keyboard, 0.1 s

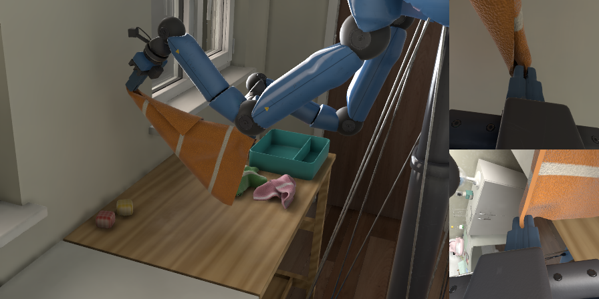R 103 574 1494, -12 46 -88, -48 75 46, 3. L -252 439 1511, -54 79 30, -57 -7 -82, 4. Base. Camera 875, 2 39 92, 100 -4 0

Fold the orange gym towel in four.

R> d1 r4 w7 i3 j1 x3 L> a2 f6 s8 q1 l1 x3
